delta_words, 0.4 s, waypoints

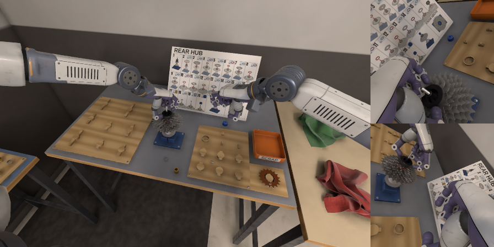R 127 395 444, -15 98 14, -72 -20 67, 30, tips 16 16 107, 16 79 108, 6 44 75, -10 40 66, -21 39 60. L -69 451 491, 12 98 -13, -74 0 -67, 27, tips 16 -18 107, 16 -76 108, 6 -44 74, -10 -40 66, -21 -39 59. Base. Head 13 45. Camera 591, 0 71 70, 100 0 0

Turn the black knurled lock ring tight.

R right 0 open 1t500500500i500500500m500500500r500500500l500500500 L right 1 ccw 25 open 1t500500500i500499500m500500500r500500500l500500500 B500500500
